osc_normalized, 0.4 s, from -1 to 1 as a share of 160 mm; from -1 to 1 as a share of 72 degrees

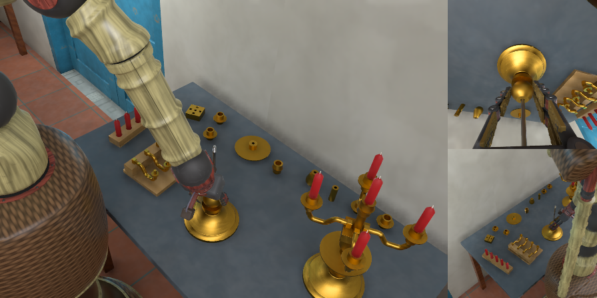R 429 -206 844, 40 24 -88, -50 87 0, 50. Base. Camera -22 -741 1700, 48 53 -70, 77 -64 4

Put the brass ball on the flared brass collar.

[0.000, 0.000, -0.005, 0.002, 0.001, 0.000, -0.03, 0.000, 0.000, 0.000]
